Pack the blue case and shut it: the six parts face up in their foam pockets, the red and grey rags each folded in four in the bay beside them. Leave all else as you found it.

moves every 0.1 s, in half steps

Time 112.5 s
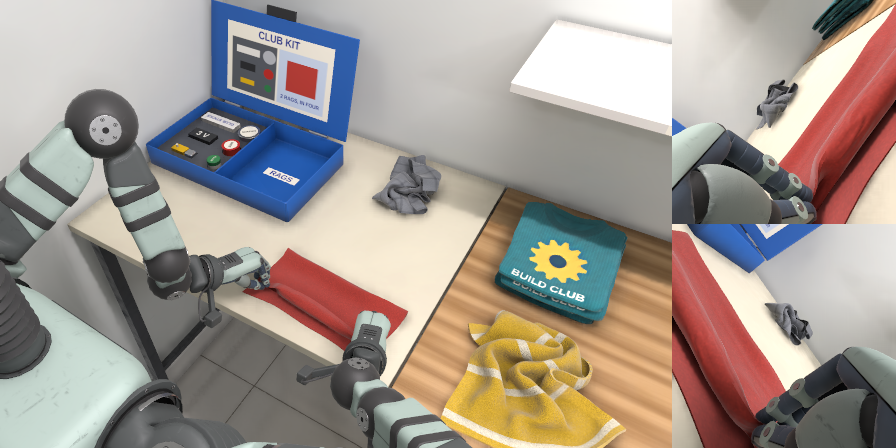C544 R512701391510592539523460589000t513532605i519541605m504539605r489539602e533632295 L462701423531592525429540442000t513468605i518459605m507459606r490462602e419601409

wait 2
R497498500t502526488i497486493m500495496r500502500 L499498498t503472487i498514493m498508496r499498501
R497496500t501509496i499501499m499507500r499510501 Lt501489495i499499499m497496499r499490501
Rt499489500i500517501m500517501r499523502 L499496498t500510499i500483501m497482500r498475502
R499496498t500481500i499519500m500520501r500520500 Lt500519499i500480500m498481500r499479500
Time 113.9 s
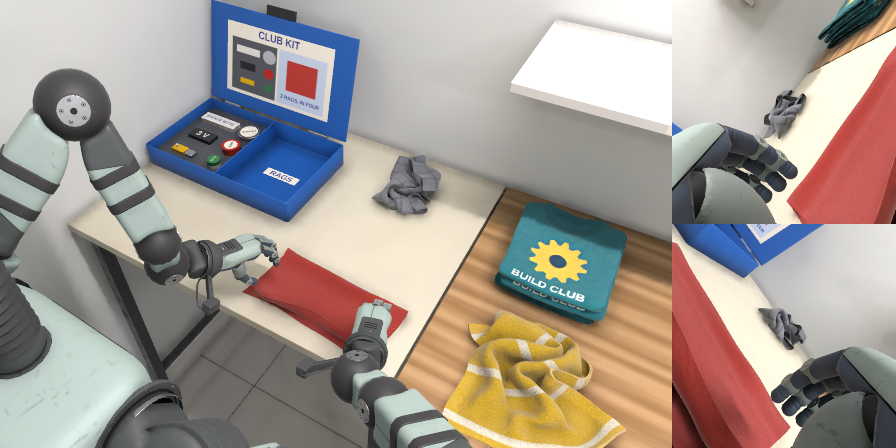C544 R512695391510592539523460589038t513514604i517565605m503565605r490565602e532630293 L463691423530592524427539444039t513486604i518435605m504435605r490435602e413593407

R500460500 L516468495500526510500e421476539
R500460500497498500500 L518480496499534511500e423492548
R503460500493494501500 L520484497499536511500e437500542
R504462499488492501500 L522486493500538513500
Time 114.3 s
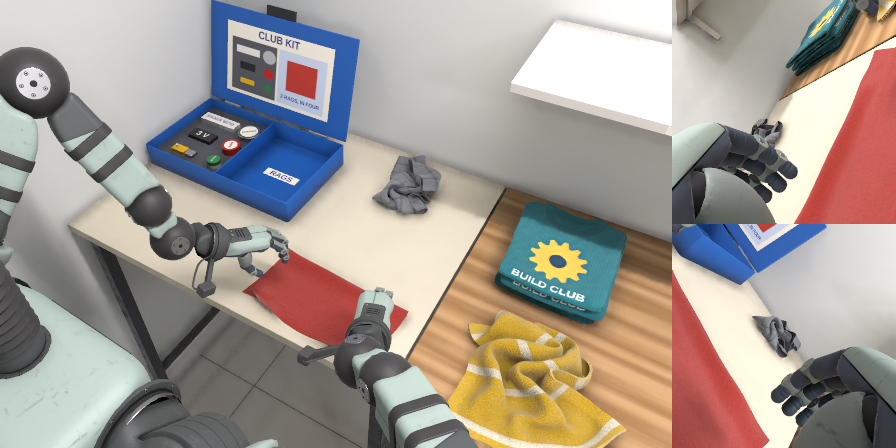C544 R512687391509593536521463590038t513514604i517565605m503565605r490565602e530625290 L467687421527595516413532462038t513486604i518435605m504436605r490435602e398589415

R509460498486490501500 L525488490500538513500
R510458497483488501500 L525488490500538513500
R509456498483488501500 L525490493500538513500
R509456498483488501500 L525490493500538513500
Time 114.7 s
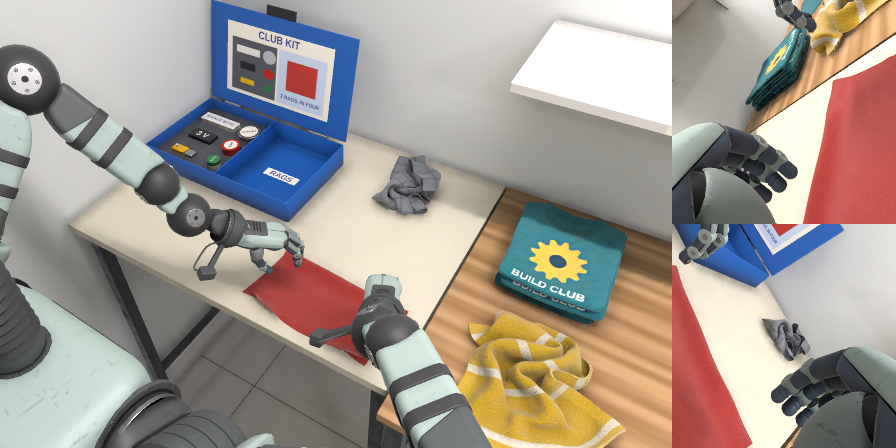C544 R515679391505596526513474596038t513514604i517565605m503565605r490565602e528617290 L473685419522597509403523487038t513486604i518435605m504436605r490435602e394590418

R509458498483488501500 L524490491500538513500
R509458498483488501500 L524490491498538514500
R507458499483488501500 L525490490498538514500
R508458501483488501500 L525490490500536513500
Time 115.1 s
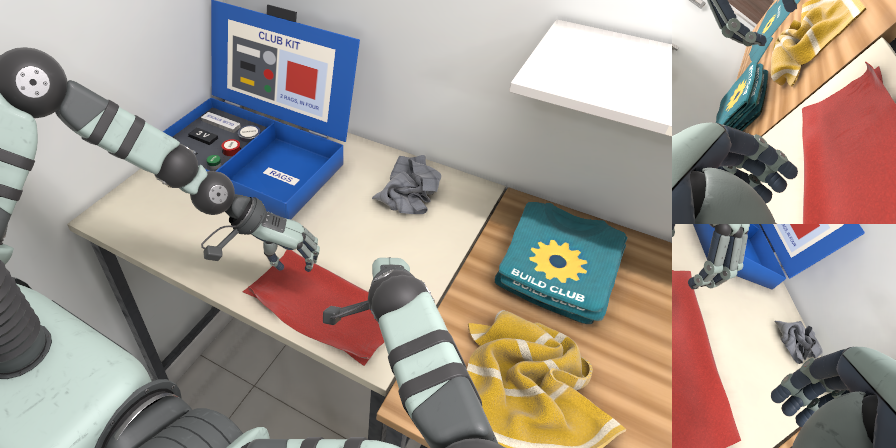C544 R517670390502599514505486599038t513514604i517565605m503565605r490565602e525609291 L478683418513599504402513514038t513486604i518435605m504436605r490435602e396591418

R508456501483488501500 L525490490500536513500
R509458498483490501500 L525490490498538514500
R506464498486490501500 L524490491498538514500
R504468499488492501500 L523490490500536513500
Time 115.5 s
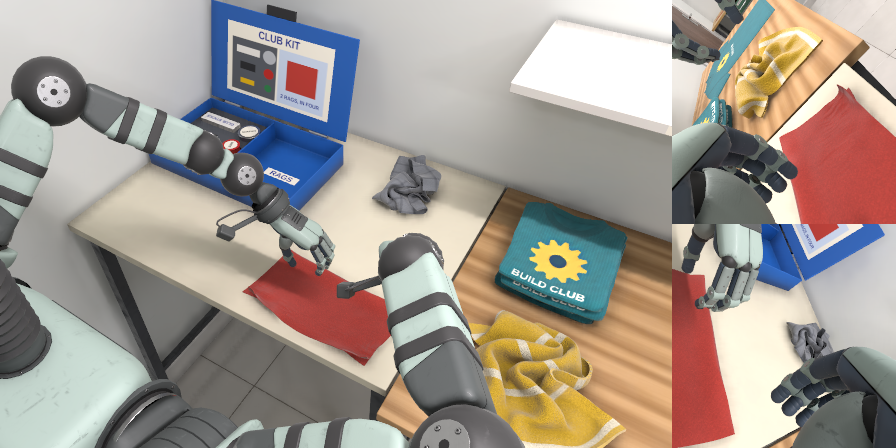C544 R519662390501600503497497600038t513514604i517565605m503565605r490565602e522601295 L484682416504600500408503539038t513486604i518435605m504436605r490435602e402593417

R503476500491494502500 L518492491500528510500
R502484499493496501500 L512494493501520507500
R499492498 L503498498500510503500
hold
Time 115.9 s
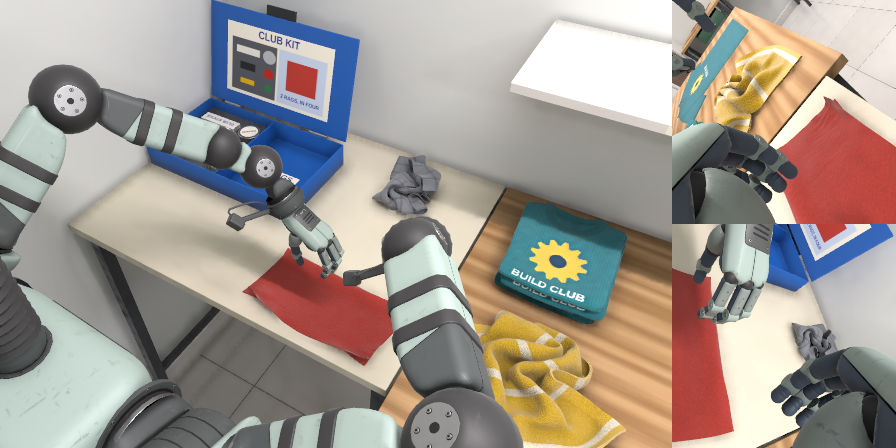C544 R520660390500600499495501600038t513514604i517565605m503565605r490565602e521598297 L486681415500600500414500551038t513486604i518435605m504436605r490435602e407596416

L497498500500500500500
hold
hold
L500524497
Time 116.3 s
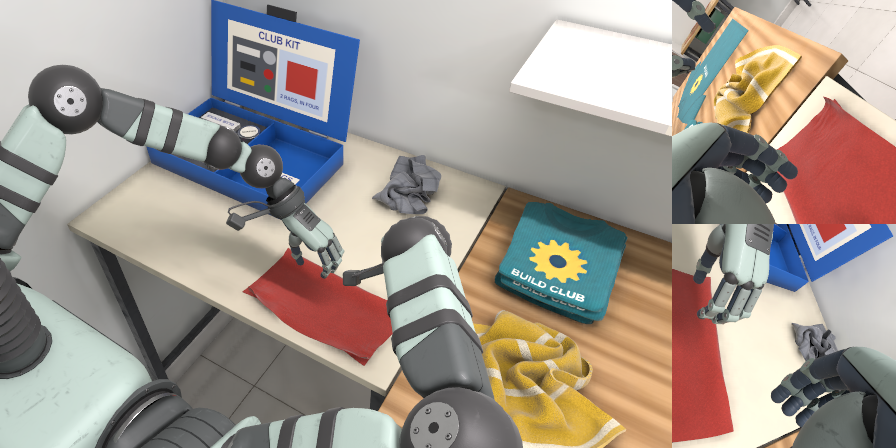C544 R520659390500600499495501600038t513514604i517565605m503565605r490565602e521598297 L487681415499600500414499551038t513486604i518435605m504436605r490435602e407596416

L503552495
L507576492501502502500
L507582492
L503570495
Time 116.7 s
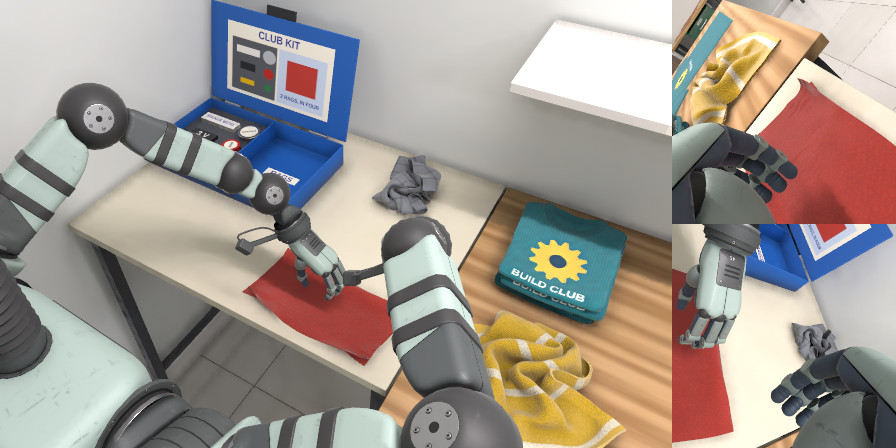C544 R520660390500600499495501600038t513514604i517565605m503565605r490565602e521598297 L488697413498600501414498552038t513486604i518435605m504436605r490435602e413604417

L500552497500500500500
L497538500
L496532498
L497518500
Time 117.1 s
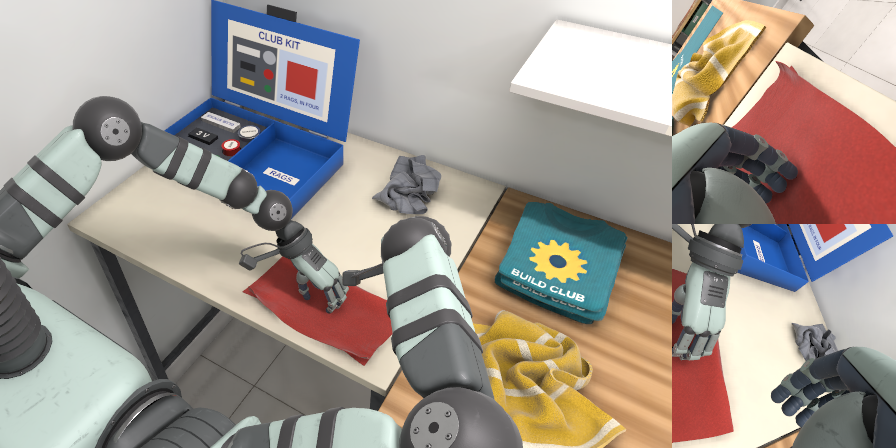C544 R519659390500600499495501600038t513514604i517565605m503565605r490565602e521598297 L488704413499600500414499552038t513487604i518436605m504436605r490435602e416610419

hold
L497506500t500499500m500499500
hold
Lt500498500i500501500m500501500r500502500
Lt500495500i500504500m500504500r500505500
R497498500
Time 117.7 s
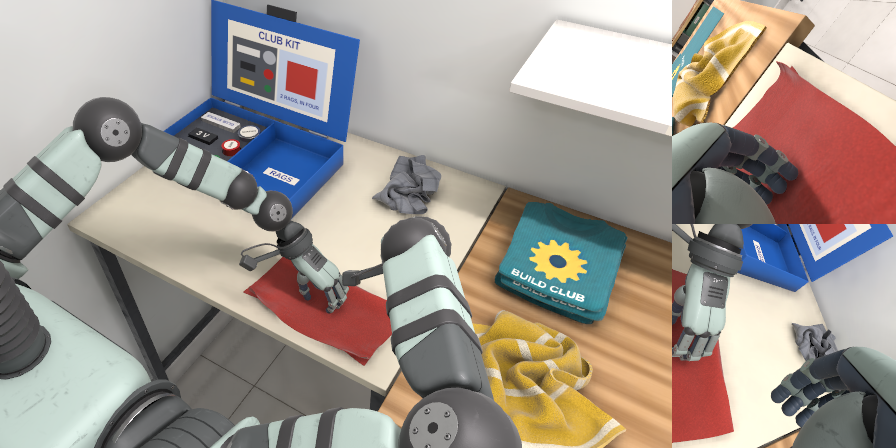C544 R519660390500600499495501600038t513514604i517565605m503565605r490565602e521598297 L489704413499600500414499552036t513486604i518437605m504438605r490437602e416610419

L496504501t500495500i500504500m500504500r500505500
Lt500495500i500504500m500504500r500505500
Li500504500m500504500r500505500
Lt500495500i500504500m500504500r500505500
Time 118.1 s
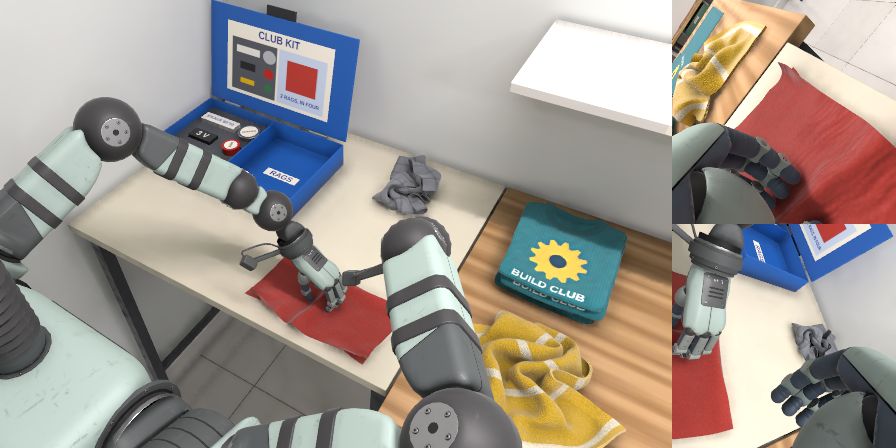C544 R519659390500600499495501600038t513514604i517565605m503565605r490565602e521598297 L489704413499600500414499552028t513482605i518441605m504442605r490443602e416610419

Lt500495500i500504500m500504500r500505500
Lt500495500i500504500m500504500r500505500
Lt500494500i500504500m500504500r500505500
Lt500494499i500504500m500504500r500505500
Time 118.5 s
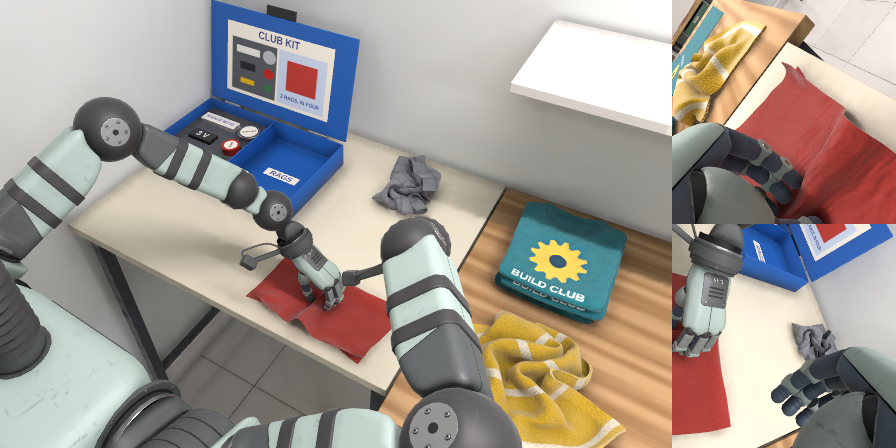C544 R519659390500600499495501600038t513514604i517565605m503565605r490565602e521598297 L489704413499600501414498552020t513479605i518445605m504447605r490450602e416610419

Lt500494499i500504500m500504500r500505500
Lt500494499i500504500m500504500r500505500
Lt500496500i500504500m500504500r500505500
L494504499t500496500i500504500m500504500r500505500
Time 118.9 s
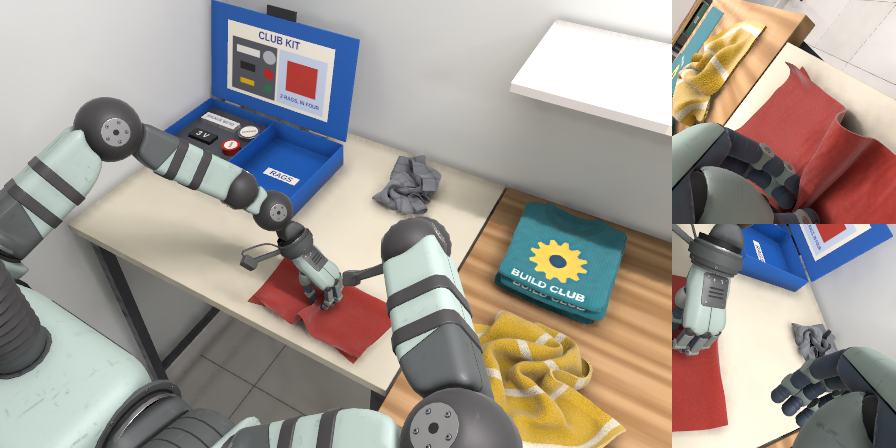C544 R519659390500600499495501600038t513514604i517565605m503565605r490565602e521598297 L489704413499600501414499552010t513473604i518450605m504451605r490456602e416610419

Lt500496500i500504500m500504500r500505500
Lt500495500i500504500m500504500r500505500
Lt500495500i500505500m500504501
Lt500494500i500505500m500504501
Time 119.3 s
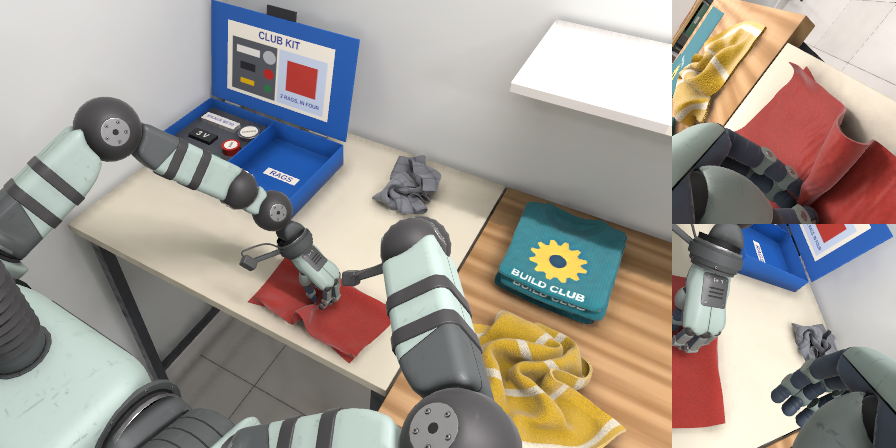C544 R519659390500600499495501600038t513514604i517565605m503565605r490565602e521598297 L489704413499600501414499552005t512472605i518454606m504455605r489461602e416610419

Lt500498499i500506499m500505500
Li500507498m500502500
Lt501484495i499509497m500503498
Lt503473490i498513494m500505496
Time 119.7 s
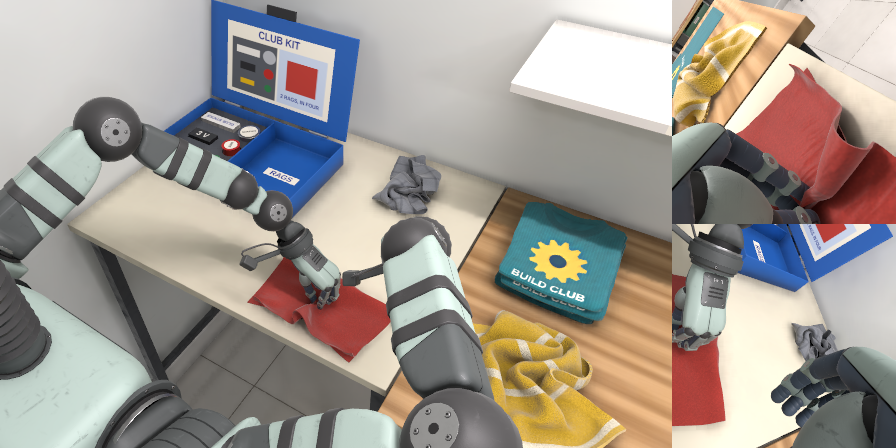C544 R519659390500600499495501600038t513514604i517565605m503565605r490565602e521598297 L489704413499600501414499552003t512473605i518457606m504458605r490462602e416610419

L496504501t504465484i498517491m500508495
L496504501t504469485i499517492
hold
hold
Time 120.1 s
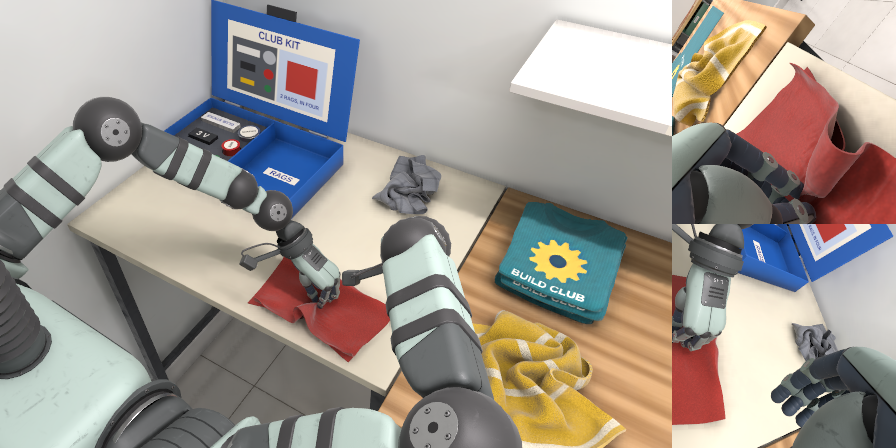C544 R519659390500600499495501600038t513514604i517565605m503565605r490565602e521598297 L489704413499600501414498552000t513469605i518457606m502459604r490462602e416610419

Lt504470485
hold
L497494500500500500500m502507497
L497474500
L496446498
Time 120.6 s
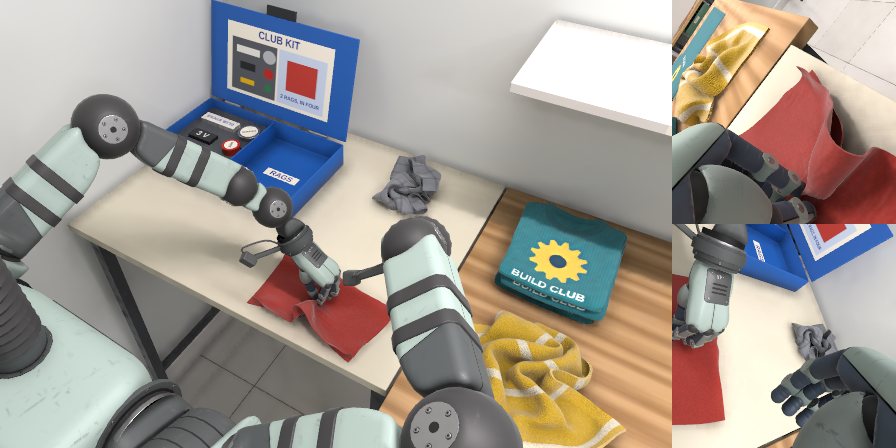C544 R520660390500600499495501600038t513514604i517565605m503565605r490565602e521598297 L489701413498600501414498552000t513468605i518457606m502460605r490462602e415609418

L496416498t503470485i497518491
L496396498500502500500
L497386500
L496388501
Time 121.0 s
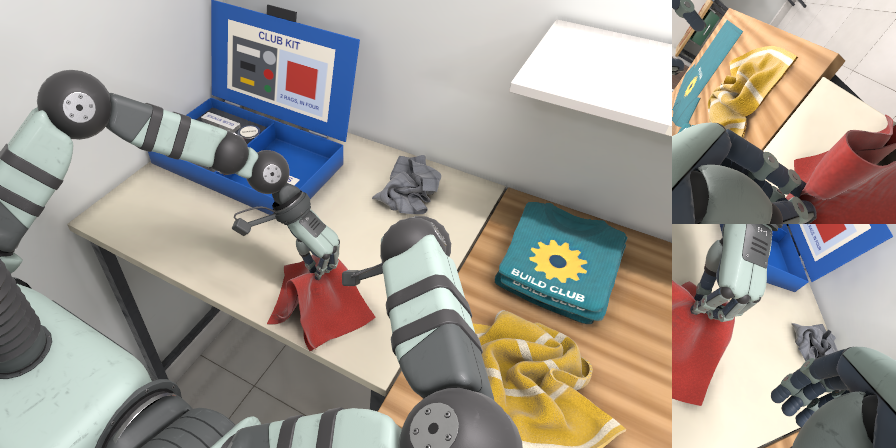C544 R519659390500600499495501600038t513514604i517565605m503565605r490565602e521598297 L488680413498600501415498552000t513468605i519457606m502460605r490462602e410597415

L487392510t503470485i497519491
L476400521500498500500
L453430544500496500500
L431462564499494498500
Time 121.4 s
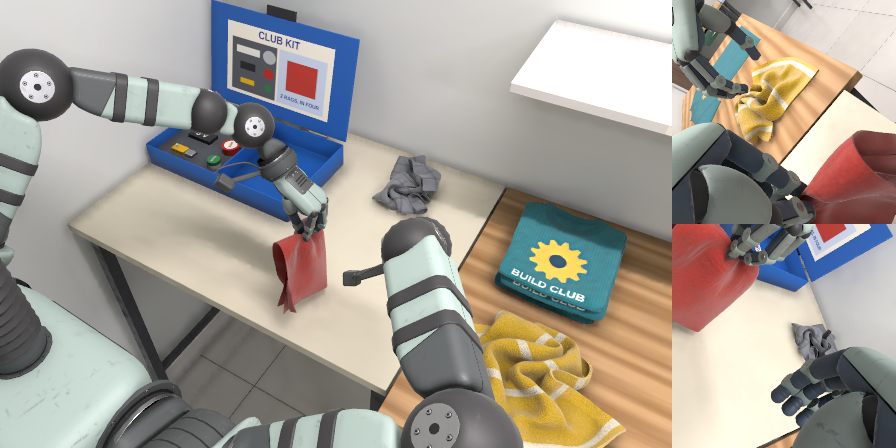C544 R519659389500600499495501600038t513514604i517565605m503565605r490565602e521598297 L482662420498600501414498551000t513468605i518456606m502460605r490462602e401588412

L418484577499492498500m502507496
L415490580500492500500
L417490578500492500500
L420490576500494500500
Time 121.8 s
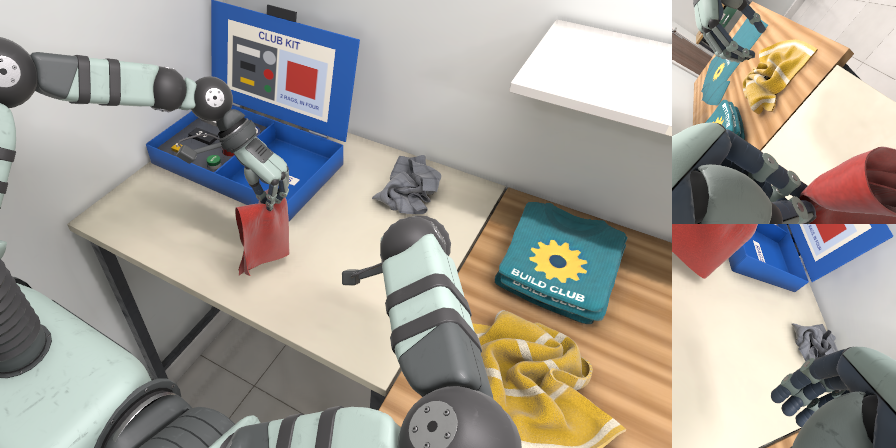C544 R519659390500600499495501600038t513514604i517565605m503565605r490565602e521598297 L465660436499600500411499545000t513468605i518456606m502460605r490462602e387586417

L419488579500494500500
L423490573500494500500
L434492562500494500500
L452494543500496500500
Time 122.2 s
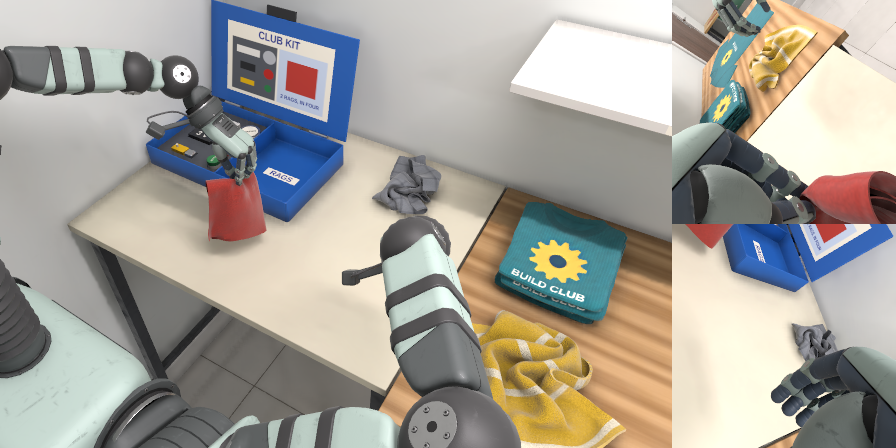C544 R519659390500600499495501600038t513514604i517565605m503565605r490565602e521598297 L451658450500600500409500542000t513468605i518456606m502460605r490462602e377587420

L474496523
hold
L499498498
hold
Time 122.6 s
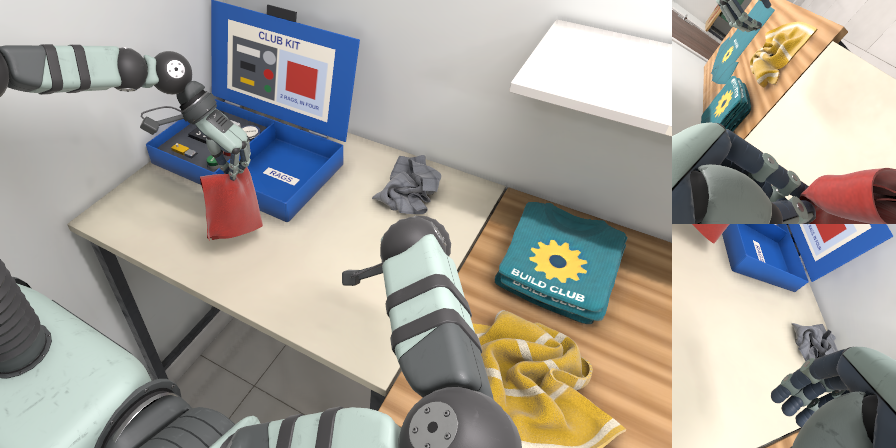C544 R519659390500600499495501600038t513514604i517565605m503565605r490565602e521598297 L449658452500600500409500542000t513468605i518456606m502460605r490462602e375588421

hold
hold
hold
hold
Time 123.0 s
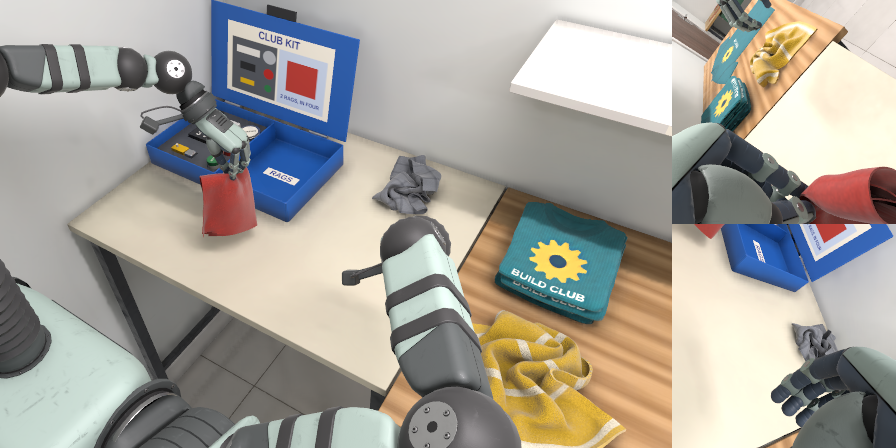C544 R519659390500600499495501600038t513514604i517565605m503565605r490565602e521598297 L449658452500600500409500542000t513468605i518456606m502460605r490462602e376588421

hold
B501500500
B507499498
B517497495
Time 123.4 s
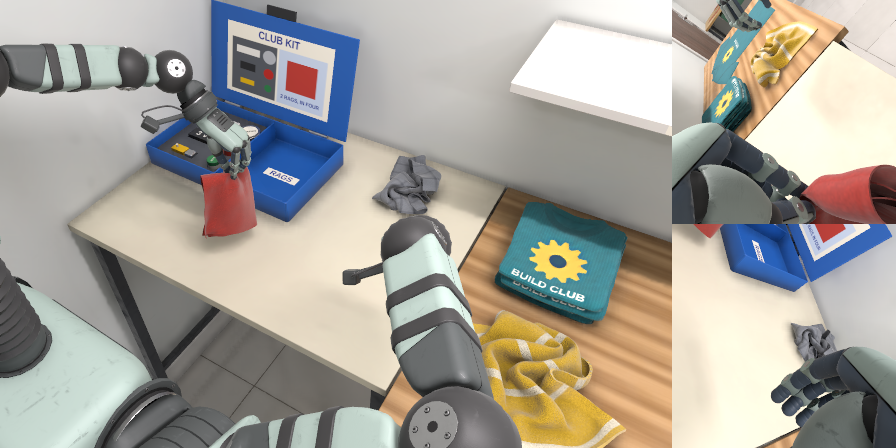C544 R520659390501600500495500600038t513514604i517565605m503565605r490565602e521598297 L450657452500600500409500542000t513468605i518456606m502460605r490462602e376588421

B528495491
B538493488
B546492486
B551490485
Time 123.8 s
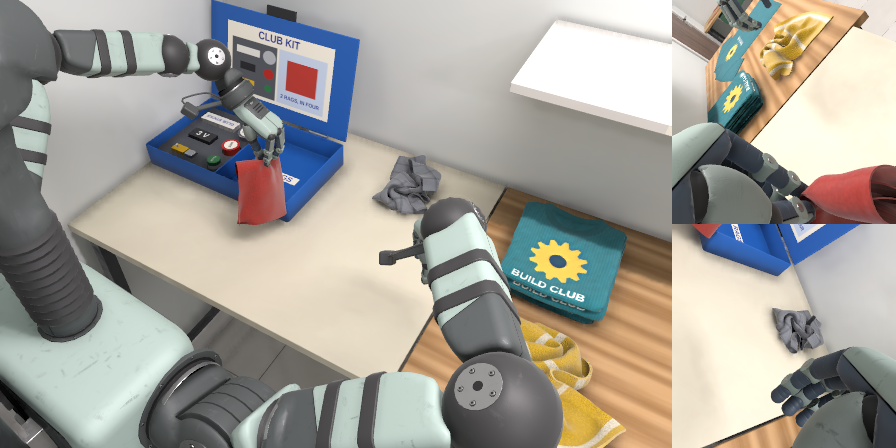C544 R534660399500600499499501600038t513514604i517565605m503565605r490565602e531598305 L467658464500600500411500545000t513468605i518456606m502460605r490462602e390588433

B553490484
B553490483
B552491484
B546491486
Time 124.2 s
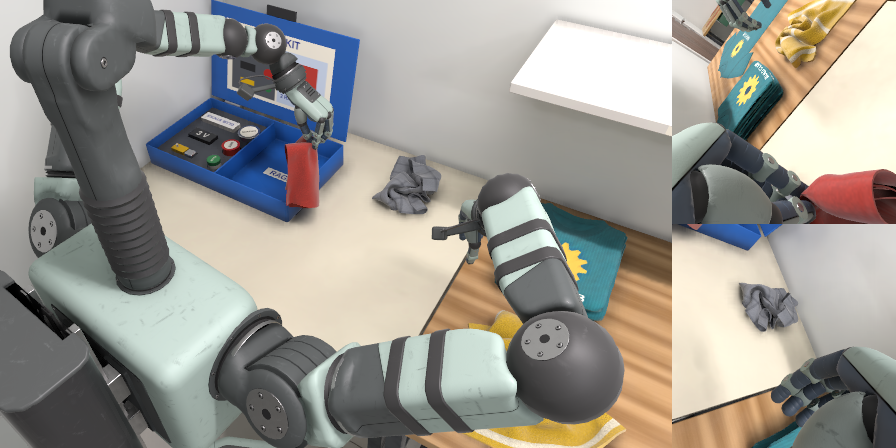C544 R553660409500600499503501600038t513514604i517565605m503565605r490565602e545598314 L489658476499600500413500549000t513468605i518456606m502460605r490462602e410588449

B540493488
B531494490
B521496493
B510498497
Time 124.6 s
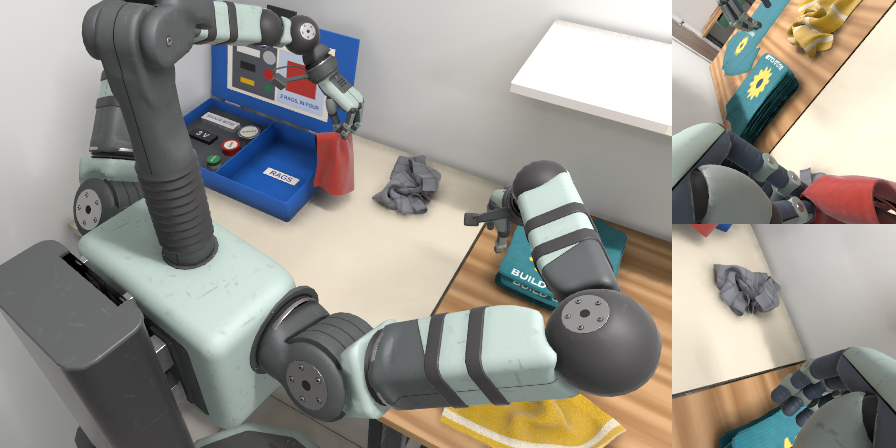C544 R564660413500600499506501600038t513514604i517565605m503565605r490565602e554598320 L501658483499600500414500551000t513468605i518456606m502460605r490462602e423587459

hold
hold
hold
hold
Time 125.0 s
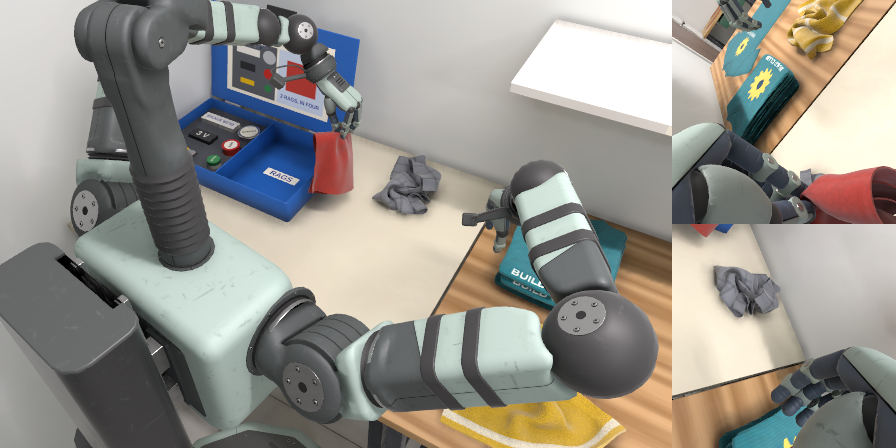C544 R563659413500600499506500600038t513514604i517565605m503565605r490565602e555598320 L500658482500600500414500551000t513468605i518456606m502460605r490462602e424588460

hold
hold
hold
hold
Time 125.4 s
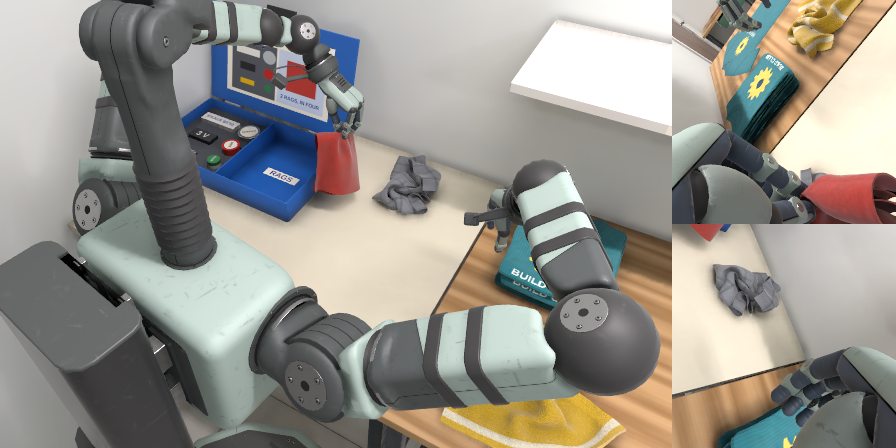C544 R564659413500600499506501600038t513514604i517565605m503565605r490565602e555598321 L501658483500600500414500551000t513468605i518456606m502460605r490462602e424588460

hold
hold
hold
hold
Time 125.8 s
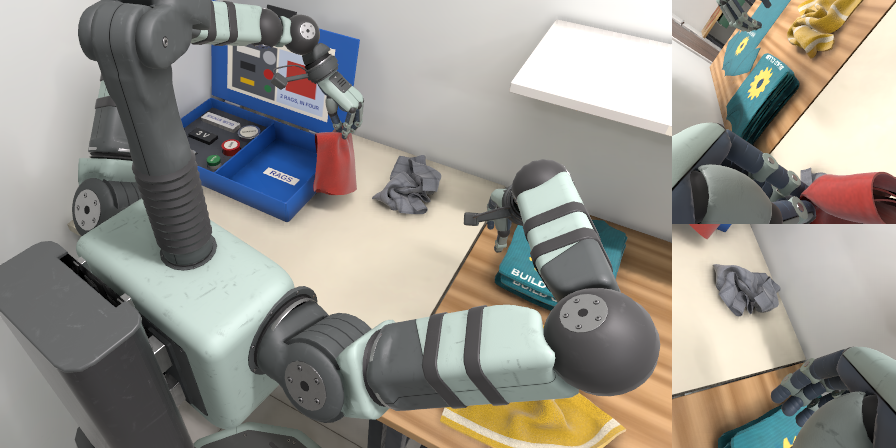C544 R564659413500600499506501600038t513514604i517565605m503565605r490565602e555598321 L501658483500600500414500551000t513468605i518456606m502460605r490462602e424588460

hold
hold
hold
hold
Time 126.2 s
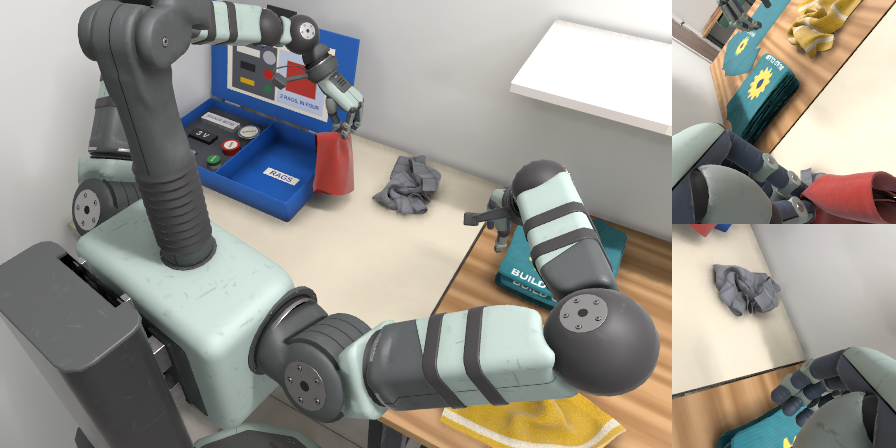C544 R564659413500600499506501600038t513514604i517565605m503565605r490565602e555598321 L501658483500600500414500551000t513468605i518456606m502460605r490462602e424588460

L482510516
L463524534500498500500
L446538545
L437544547501498502500
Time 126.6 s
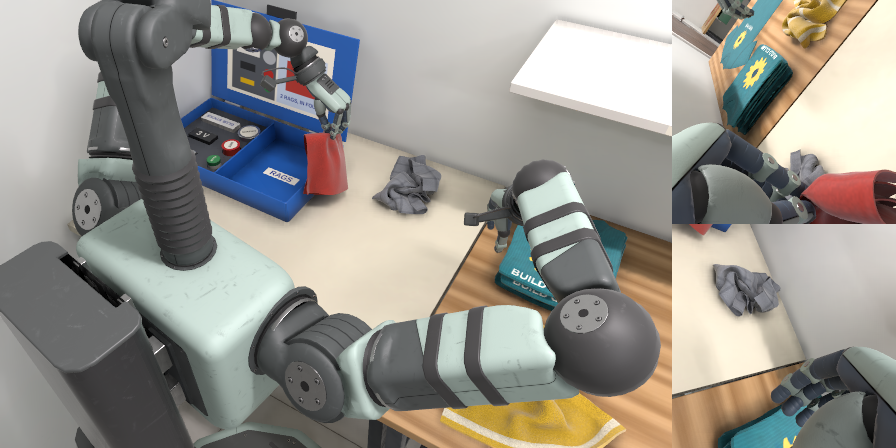C544 R564659413500600499506501600038t513514604i517565605m503565605r490565602e555598321 L493664490500600500414500551000t513468605i518456606m502460605r490462602e422590462

L435550543502500503500
L436552538504500505500
L436554535504500505500
L436554535
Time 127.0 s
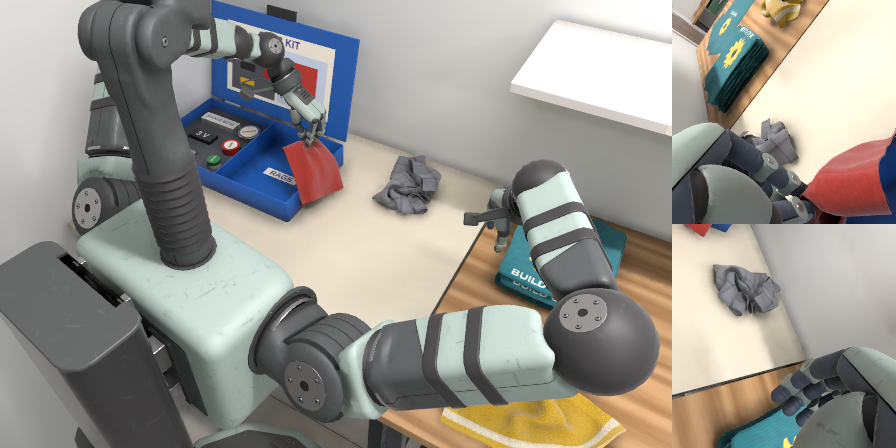C544 R564659413500600499506501600038t513514604i517565605m503565605r490565602e555598321 L480675498497600502414496550000t513468605i518456606m502460605r490462602e418593465

L436554535502500503500
L438552534504500505500
L442550530504500505500
L447548529504500505500
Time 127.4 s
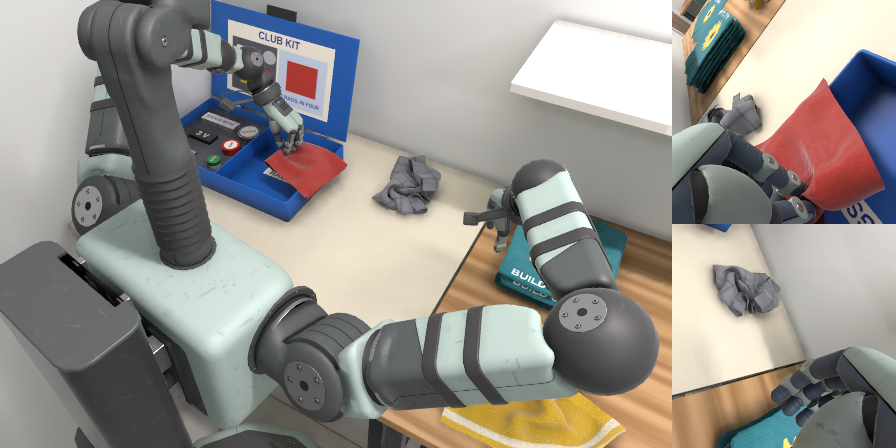C544 R564659413500600499506501600038t513514604i517565605m503565605r490565602e555598321 L468686505494600503414494550000t513468605i518456606m502460605r490462602e416598469

L453544524
L457540523502500503500
L460538521502500503500
L464538518502500503500
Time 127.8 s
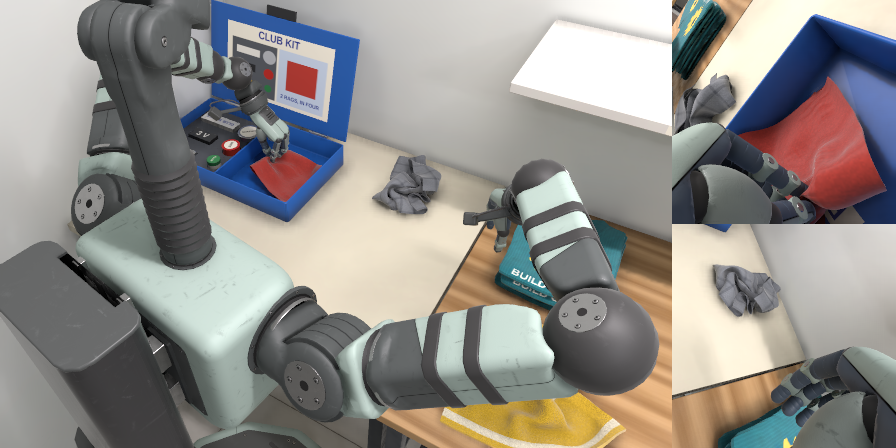C544 R564659413500600499506501600038t513514604i517565605m503565605r490565602e555598321 L459694510492600505414491550000t513468605i518456606m502460605r490462602e414603472

L467536516
L471530515501500502500
L483516508
L494504502501500502500
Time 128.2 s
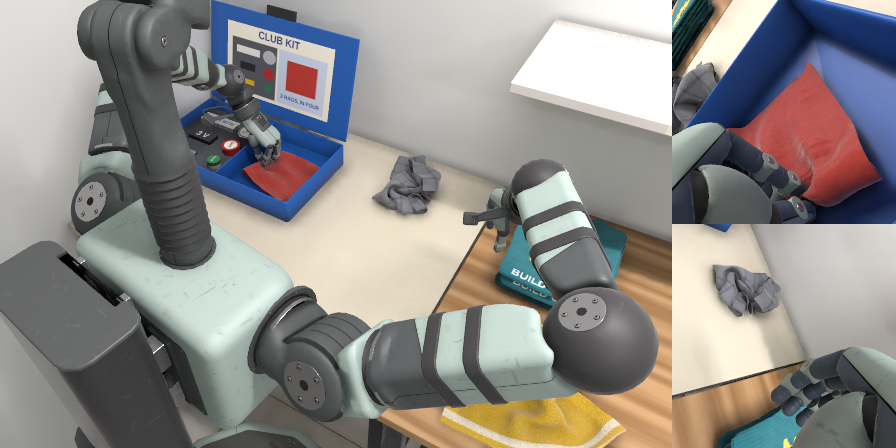C544 R563659414500600499506501600038t513514604i517565605m503565605r490565602e555598321 L455700513491599505414490550000t513468605i518456606m502460605r490462602e413608475

hold
hold
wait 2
L499498496
hold
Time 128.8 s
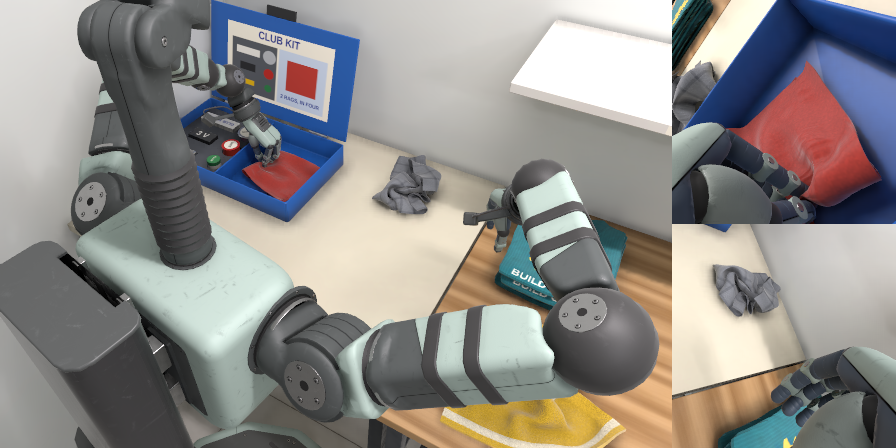C544 R564659413500600499506501600038t513514604i517565605m503565605r490565602e555598321 L455700513491599505414489550000t513468605i518456606m502460605r490462602e414608474

hold
hold
R498502504t500502500i500498500m500498500r500498500 Lt503473488i498516493m502505497r500498500
R496504511503500500500t500507499i500497500 Lt501490495i499502498m501495499r499490501
R492506516504500499500t500501500i500500501m500499500r500499500 L499496498t500509500i500487500m500483501r499477502
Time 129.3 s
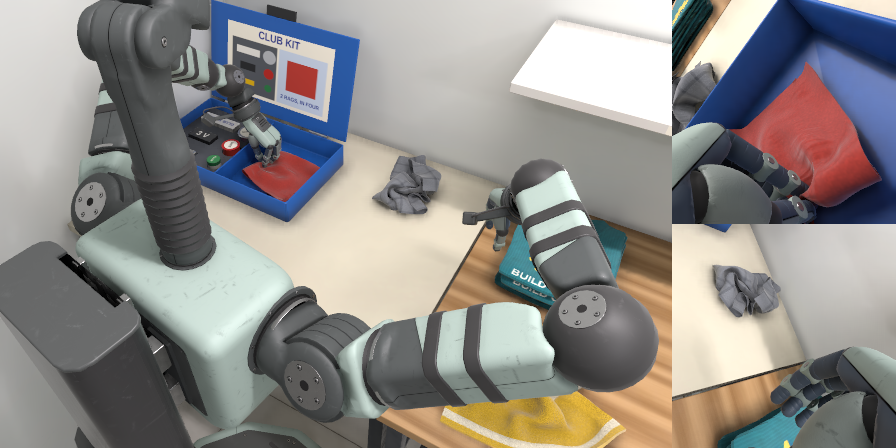C544 R563660415500600500506500600034t513516604i517563605m503564605r490564602e555598322 L455699513491599505414489550000t513467605i518456606m503458605r489459602e414607474

R492508519507500499500t500503500i500499500m500499500r500499500 Lt499517500i499482499m501482501r499479500
R490510523507500499500t500498500 L500494497t500520500i500481498m501486500r501486499
R491510527509502498500i500499500 Lt500511500i500490500m501491500r501494498
R489512531510502500500 Li500497500
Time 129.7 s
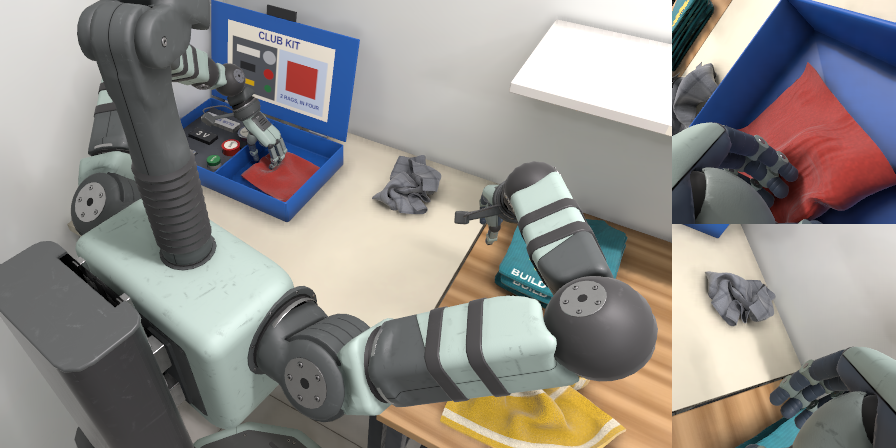C544 R562662420501600505506495600033t513517604i517563605m503563605r490563602e556599325 L455699513491599505414489550033t513484604i518437605m503440605r489439602e414607474

R488514533510500500500 L499492498
R488514533510500500500 L499470498t500499500i500501500r500499500
R488514533510500500500 L499448498
R488512533510500500500 L502434496
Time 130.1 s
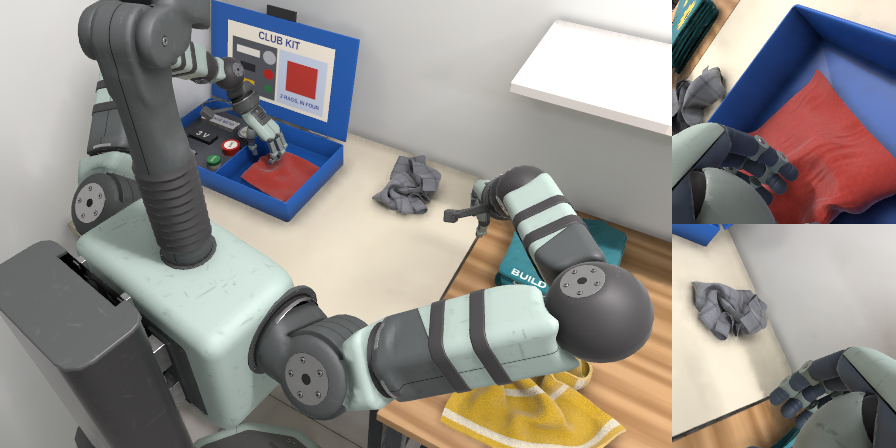C544 R559665428501599511507489599034t513516604i517563605m503563605r490563602e558600330 L455693513491599506414489550034t513484604i518437605m503437605r489437602e413604473

R488512533509500498500 L508430494500498500500
R490514533509502498500 L527444489500488497500
R490514533510502500500 L548462483499476496500
R489514534510500500500 L565478477499466496500
